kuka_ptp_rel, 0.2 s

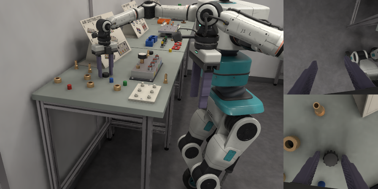R joints 91 32 -103 68 -85 80 97, 577 -239 877, 0 -1 -100, -88 -47 0, 55. L joints 100 92 -78 126 103 -107 36, 300 400 1029, 0 0 -100, 0 -100 0, 68. Torso joints 363. Base. Camera 595 1098 1390, -15 -89 -43, -99 15 2

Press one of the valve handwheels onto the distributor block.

R: GRIP(23.6)
